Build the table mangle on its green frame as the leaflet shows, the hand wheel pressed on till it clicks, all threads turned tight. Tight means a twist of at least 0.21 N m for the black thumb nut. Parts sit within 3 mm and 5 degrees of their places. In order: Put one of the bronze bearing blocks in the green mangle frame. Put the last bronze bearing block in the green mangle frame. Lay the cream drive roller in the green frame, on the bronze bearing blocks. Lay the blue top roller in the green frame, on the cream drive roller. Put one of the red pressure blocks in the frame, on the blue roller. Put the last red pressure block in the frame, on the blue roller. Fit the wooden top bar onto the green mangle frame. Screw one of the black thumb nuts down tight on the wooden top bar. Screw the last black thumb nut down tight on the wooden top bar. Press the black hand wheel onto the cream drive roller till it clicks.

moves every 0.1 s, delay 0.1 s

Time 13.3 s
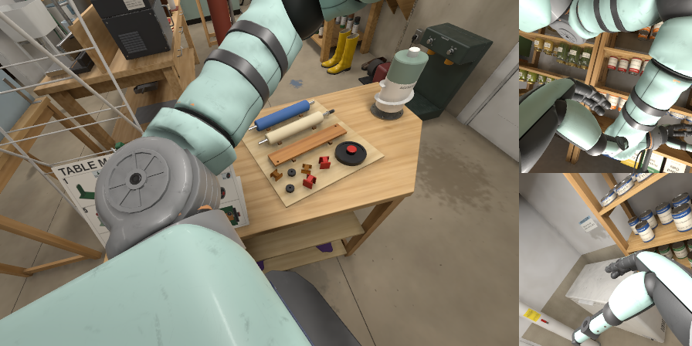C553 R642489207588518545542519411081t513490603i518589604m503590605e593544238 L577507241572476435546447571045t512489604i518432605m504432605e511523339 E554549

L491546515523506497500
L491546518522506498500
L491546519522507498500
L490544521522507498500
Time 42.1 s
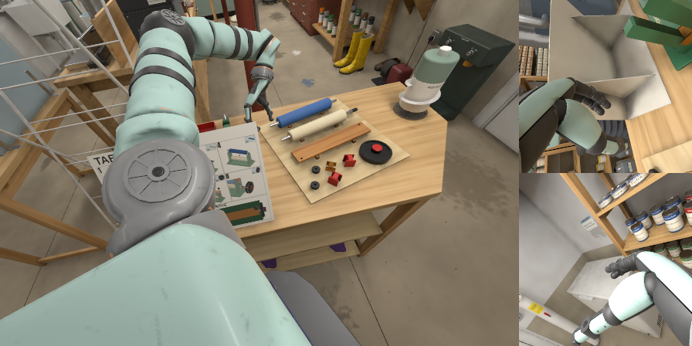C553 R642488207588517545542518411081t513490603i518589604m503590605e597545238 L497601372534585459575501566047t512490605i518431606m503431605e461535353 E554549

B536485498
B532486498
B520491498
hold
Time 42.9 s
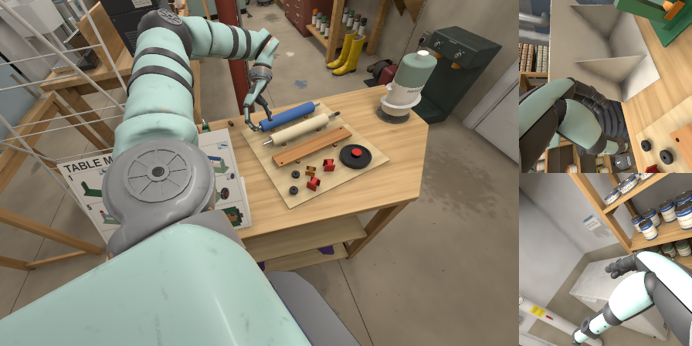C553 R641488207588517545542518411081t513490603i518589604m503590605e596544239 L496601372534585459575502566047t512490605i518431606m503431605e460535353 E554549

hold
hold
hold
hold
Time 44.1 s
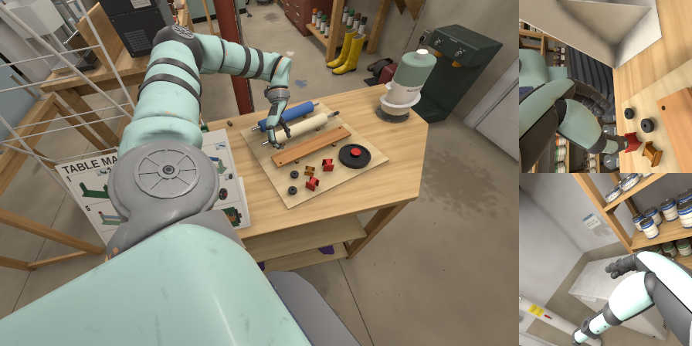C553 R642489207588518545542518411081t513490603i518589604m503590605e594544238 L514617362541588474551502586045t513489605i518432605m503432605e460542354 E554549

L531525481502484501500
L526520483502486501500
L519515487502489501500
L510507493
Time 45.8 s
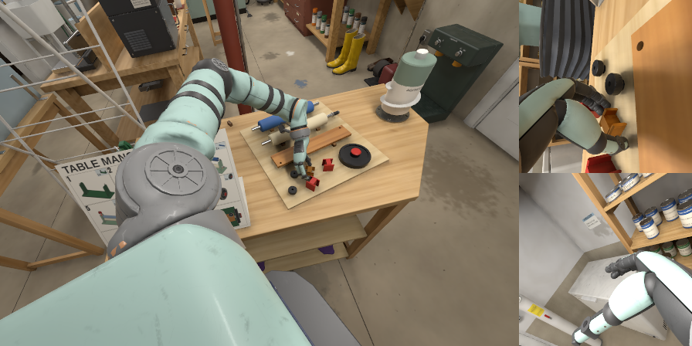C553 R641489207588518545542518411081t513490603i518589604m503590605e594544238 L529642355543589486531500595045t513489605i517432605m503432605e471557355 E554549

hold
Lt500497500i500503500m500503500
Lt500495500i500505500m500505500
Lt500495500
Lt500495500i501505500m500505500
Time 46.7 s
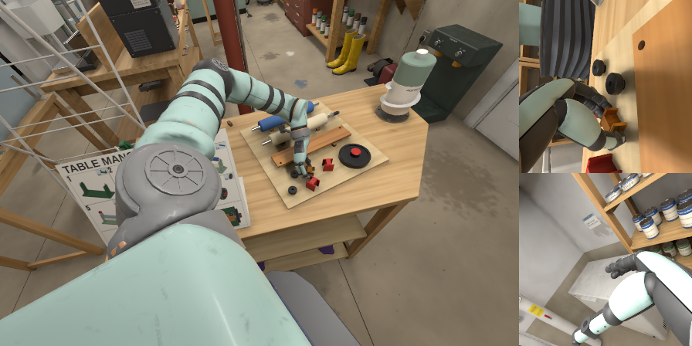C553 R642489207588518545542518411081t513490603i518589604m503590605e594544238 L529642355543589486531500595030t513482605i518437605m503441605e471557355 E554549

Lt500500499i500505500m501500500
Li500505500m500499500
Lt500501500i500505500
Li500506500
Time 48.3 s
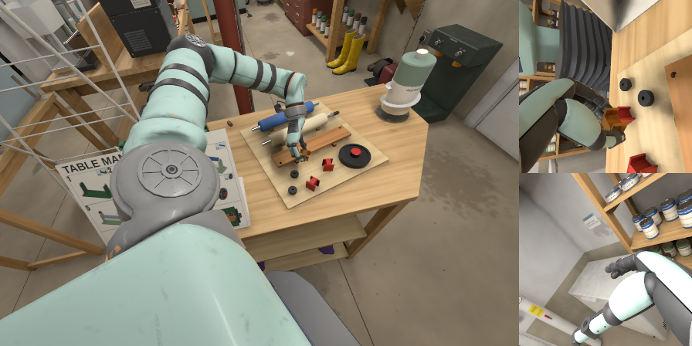C553 R642489207588518545542518411081t513490603i518589604m503590605e594544238 L521619358541589481543499590025t513481605i518443606m503443605e462542354 E554549

L470463514500514500500
L470463514500515501500
L470463513499515501500m500504499
L470463513499514500500
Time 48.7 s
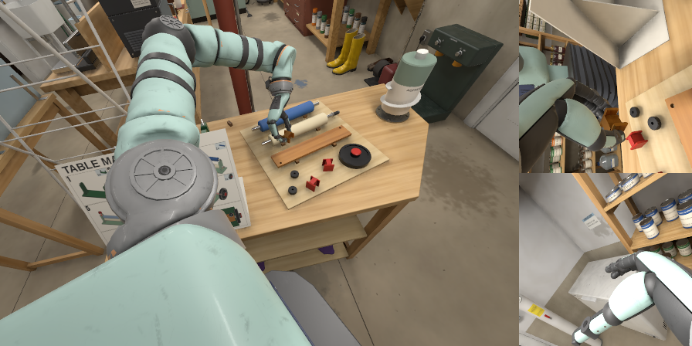C553 R642489207588518545542518411081t513490603i518589604m503590605e594544238 L508604364536589473561499579025t513481604i517444606m504443605e456535352 E554549

L472465513500514500500
L477471511500512501500
L482478507500508501500
L490487503500505501500
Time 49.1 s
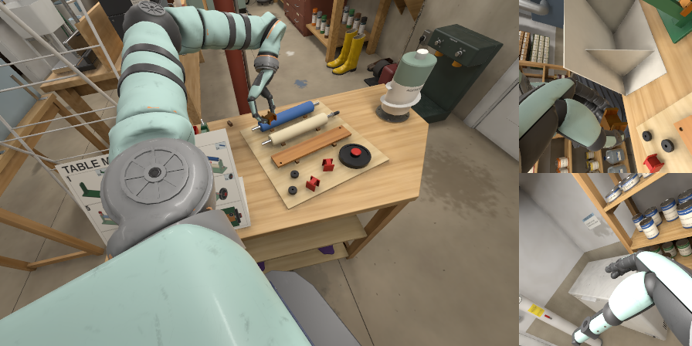C553 R642489207588518545542518411081t513490603i518589604m503590605e594544238 L497591369531589467573499568025t513480604i517443606m504443605e452530350 E554549

hold
hold
hold
B498501500
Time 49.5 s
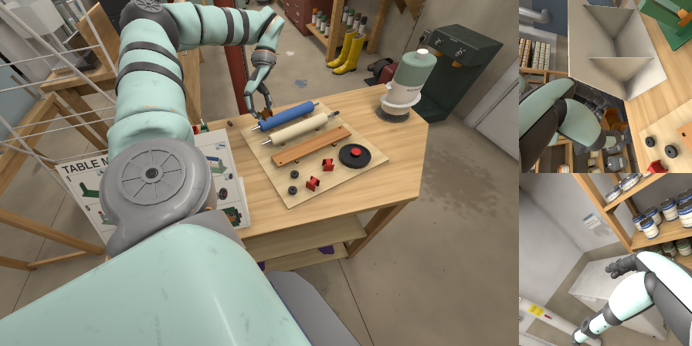C553 R642489207588518545542518411081t513490603i518589604m503590605e594544238 L496591370530589466575500567025t513480604i517443606m504443605e453530350 E554549

B492504500
B482508500
B472513500
B463517500
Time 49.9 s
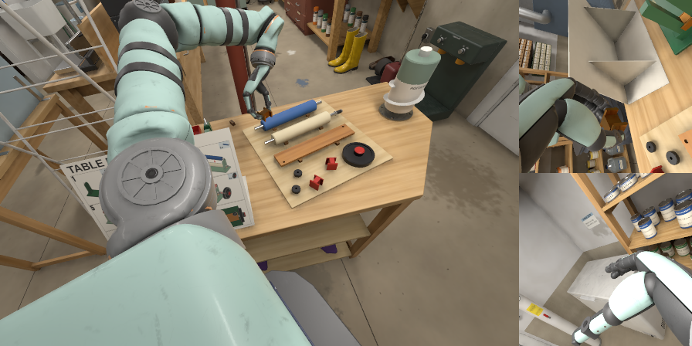C553 R641489207587518545542519411081t513490603i518589604m503590605e594544238 L495590369530589466575500567025t513480604i517443606m504443605e452529350 E554549

B456520500
B450523500
B446526500
B443527500
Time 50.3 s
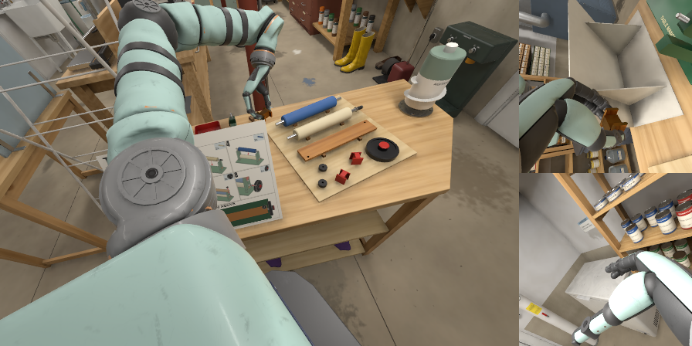C553 R641489207588518545542518411081t513490603i518589604m503590605e593544238 L496591370530589466575500567025t513480604i517443606m504443605e452530350 E554549

B441527500
B440527500
B442527500
B446526500
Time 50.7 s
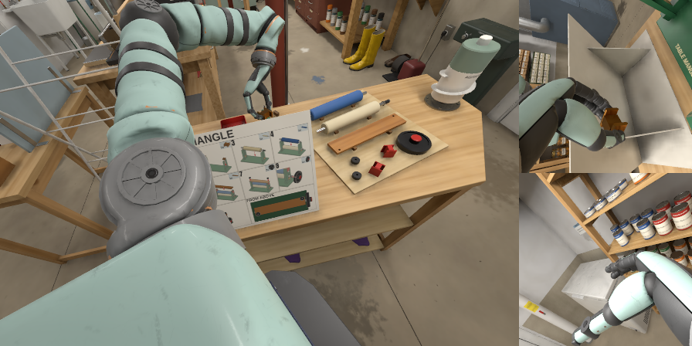C553 R642488207588517545542518411081t513490603i518589604m503590605e598544239 L497590370530589466575500567025t513480604i517443606m504443605e457530351 E554549

B451523500
B456520500
B464517500
B473513500
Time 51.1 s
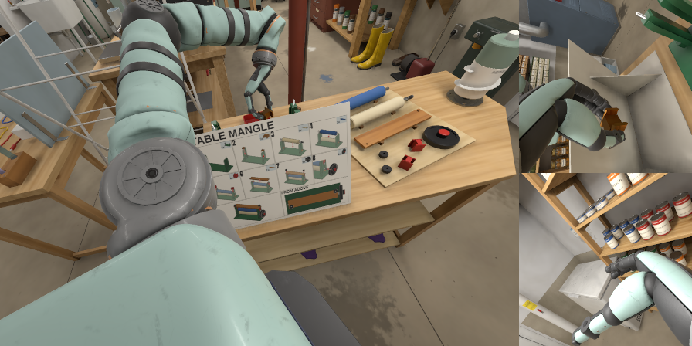C553 R642488207588517545542518411081t513490603i518589604m503590605e597545238 L497591370530589466575500567025t513480604i517443606m504443605e456530351 E554549

B482508500
B491504500
L503498499500500500500
hold
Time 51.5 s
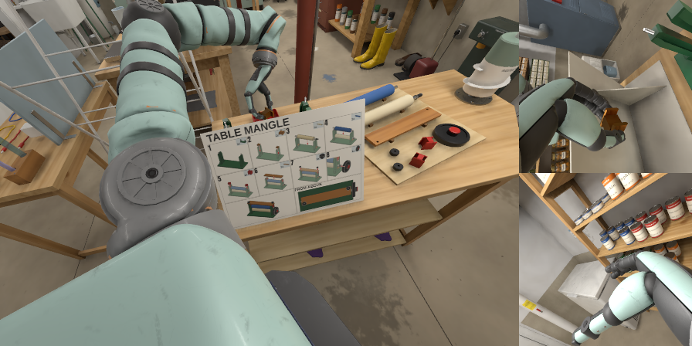C553 R642489207588518545542518411081t513490603i518589604m503590605e595545238 L497591370530589466575500567025t513480604i517443606m504443605e454530351 E554549

hold
L497498498
hold
hold
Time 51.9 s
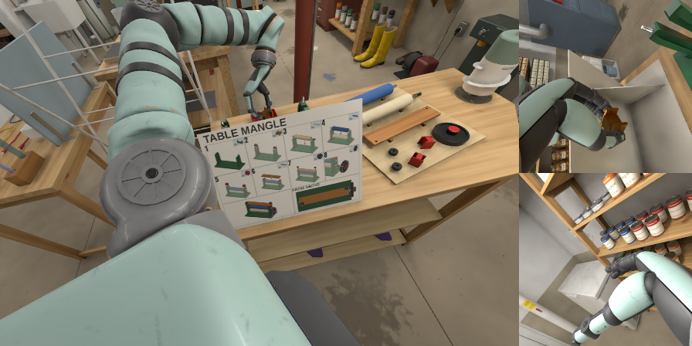C553 R641488207588518545542518411081t513490603i518589604m503590605e594544238 L496591370530589466575500567025t513480604i517443606m504443605e453530350 E554549

hold
hold
L491498503500504500500
L479498508500510499500
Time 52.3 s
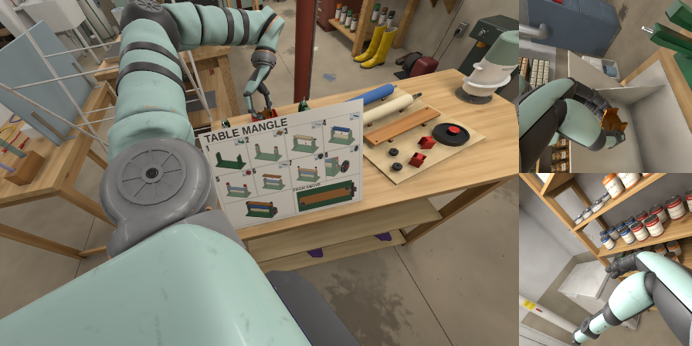C553 R642489207588518545542518411081t513490603i518589604m503590605e594544238 L495591371529589465576500565025t513480604i517443606m504443605e452530350 E554549

L468498512500514499500
L462498514500517499500
L459498516500519499500
R500499498 L458498517501520500500
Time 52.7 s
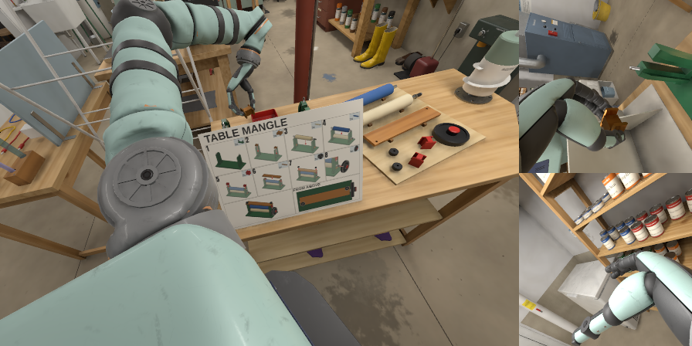C553 R642488207588518545542518411081t513490603i518589604m503590605e594544238 L477591378521588458591498541025t513480604i517443606m504443605e450528349 E554549

L460499517501519500500
L463501515500518500500
L474509510501513500500
L486515505501507500500
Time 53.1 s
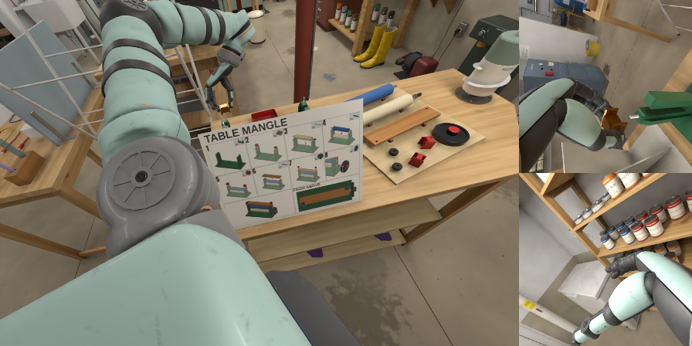C553 R642488207588518545542518411081t513490603i518589604m503590605e594544238 L464593384512588454598498521025t513480604i517443606m504443605e447528348 E554549

L494510501
hold
hold
hold
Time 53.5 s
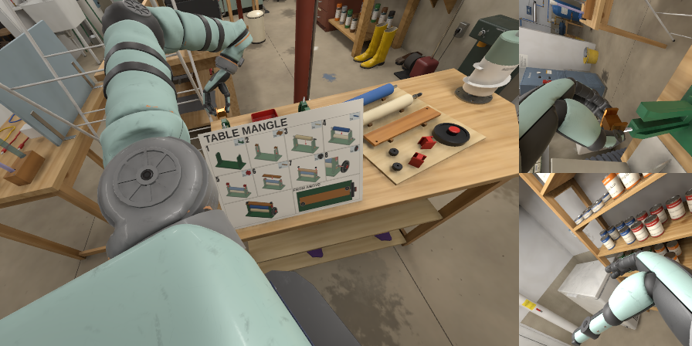C553 R642488207588518545542518411081t513490603i518589604m503590605e594544238 L462596384511588454598498519025t513480604i517443606m504443605e446529348 E554549

hold
hold
L499508498500501501500
L498518498499501502500
L498518498
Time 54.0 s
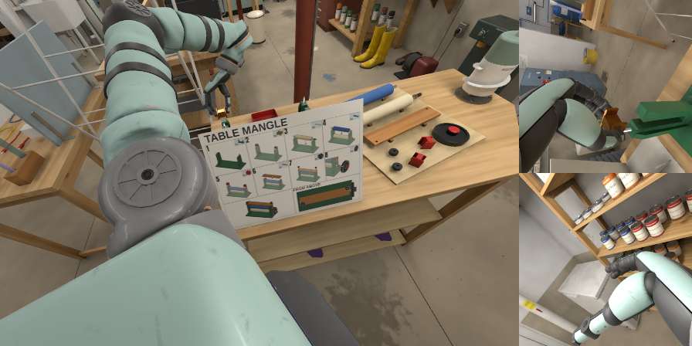C553 R642488207588518545542518411081t513490603i518589604m503590605e594544238 L462599384509588454598499518025t513480604i517443606m504443605e448531349 E554549

L499513499
L500510499
L500508498
L499508498
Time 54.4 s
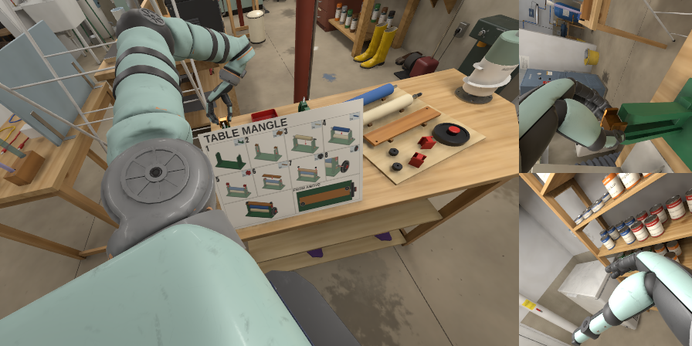C553 R642488207588518545542518411081t513490603i518589604m503590605e594544238 L461606384509588453598500518025t513480604i517443606m504443605e450533350 E554549

L500509499
L500512499498500499500
L500516499496500499500
L500519499496500499500
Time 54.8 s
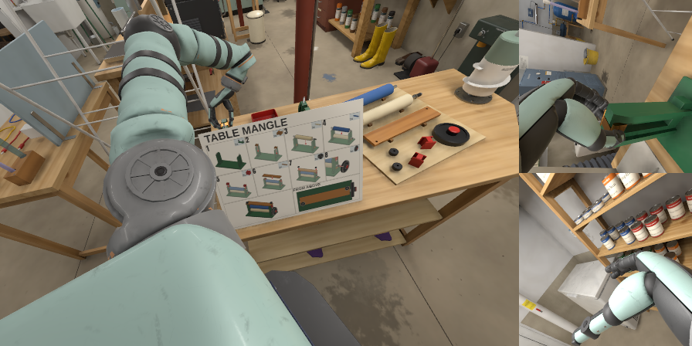C553 R642488207588518545542518411081t513490603i518589604m503590605e594544238 L461612384509587451598499518025t513480604i517443606m504443605e453537352 E554549

L499520499495500499500
L499520499494500499500
L500520500495500499500
L500520499496500499500
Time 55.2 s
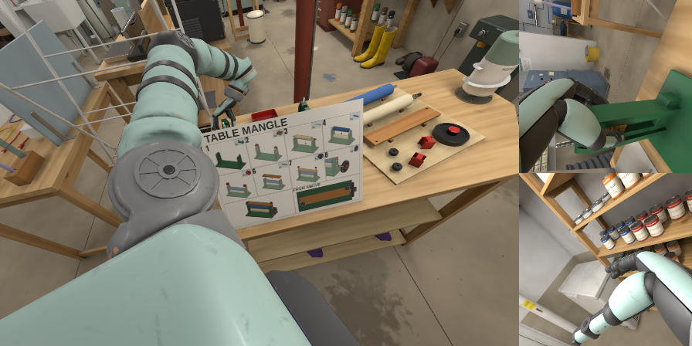C553 R642488207588518545542518411081t513490603i518589604m503590605e594544238 L461622384511582444598500518025t513480604i517443606m504443605e459546354 E554549

L500520499498501499500
L500519499
L499516499500500500500
L500511499
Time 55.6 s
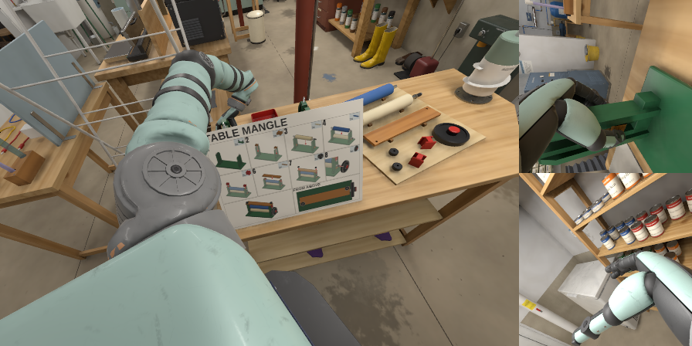C553 R642488207588518545542518411081t513490603i518589604m503590605e594544238 L461631384511580441598499518025t513480604i517443606m504443605e464554354 E554549

L500507499
hold
hold
Lt503485497m500505498
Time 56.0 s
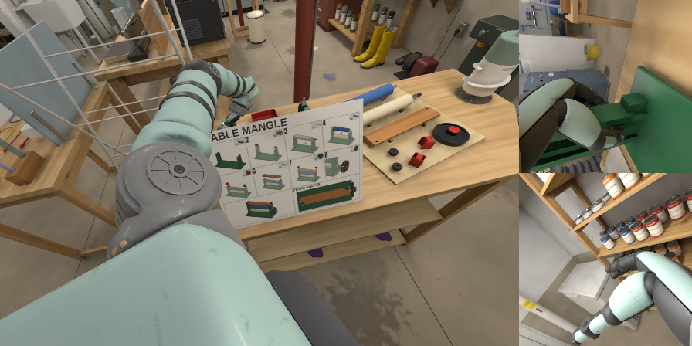C553 R642489207588518545542518411081t513490603i518589604m503590605e594544238 L461634385511580441598500518025t513480604i517443606m504443605e465556354 E554549

hold
L499499498t502489498i500508498m500504499
Lt500496499i500503499m500501499
Lt499500500i500499500m500499500
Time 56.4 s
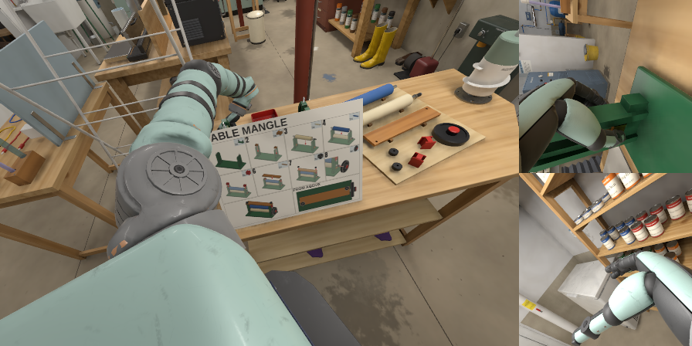C553 R642489207588518545542518411081t513490603i518589604m503590605e594544238 L461634385511580441598499518026t513481605i517443606m503443605e464556355 E554549

Lt500501500i500498500m500498500
Lt500501500i500498500m500498500
Lt500502500i500497500m500497500
Lt500505500i500493500m500494500
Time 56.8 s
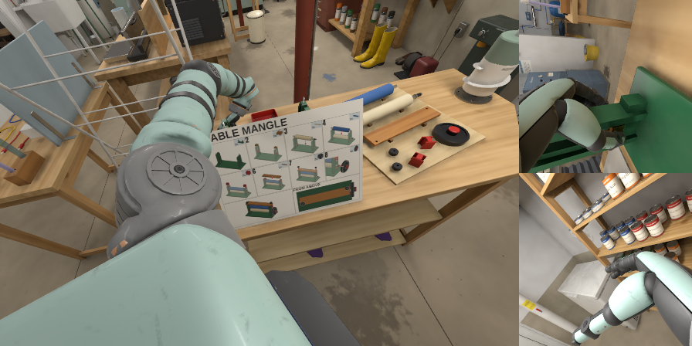C553 R642488207588518545542518411081t513490603i518589604m503590605e594544238 L461635384511580441598499518030t512483605i517441606m503440605e464556354 E554549

Lt500509500i500490500m500491500
Lt500506500
Li500496500
hold
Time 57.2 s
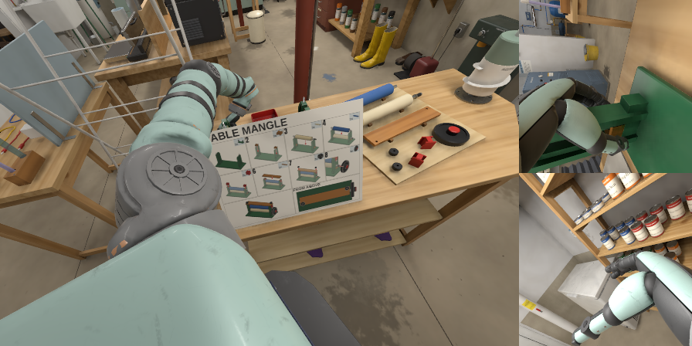C553 R642488207588518545542518411081t513490603i518589604m503590605e594544238 L461635384511580441598499518046t512490605i517431606m503432605e464556354 E554549

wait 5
L500496499
L500483499
L500469500
L499461500
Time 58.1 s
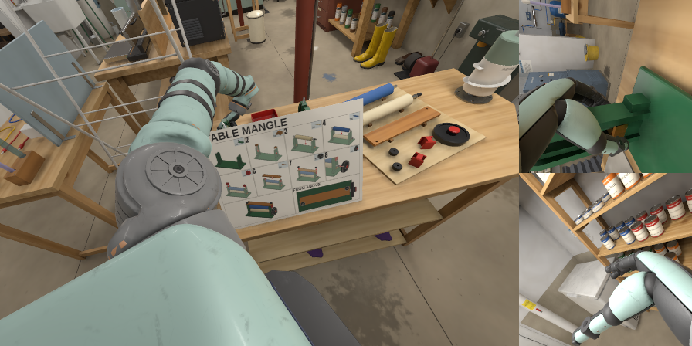C553 R642488207588518545542518411081t513490603i518589604m503590605e594544238 L461630385511580441598499518046t512490605i517431606m503431605e462551354 E554549

L499456500
L499454500
L500455500500501500500
L504455502501504499500
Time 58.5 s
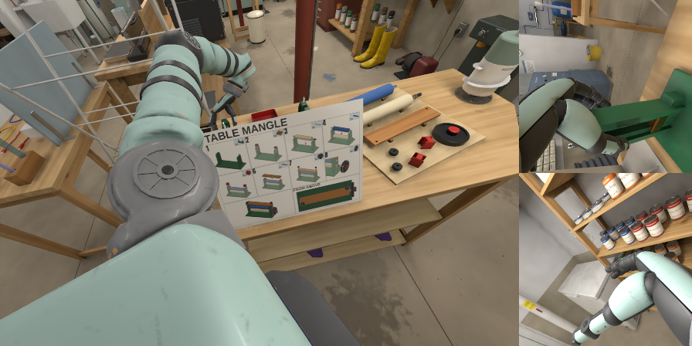C553 R642488207588518545542518411081t513490603i518589604m503590605e594544238 L461609386511581442598499517046t512490605i517431606m503431605e457538353 E554549

L509455505502508498500
L516456508504515497500
L523457510506521496500
L527456511507524495500
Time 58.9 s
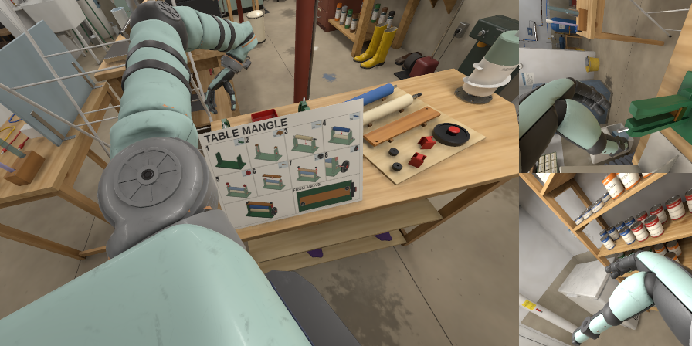C553 R642488207588518545542518411081t513490603i518589604m503590605e594544238 L468590390503584446600494496046t512490605i517431606m503431605e456527350 E554549

L528455512508525495500
L527455512508525495500
L527456511508525494500
L528460509508526494500
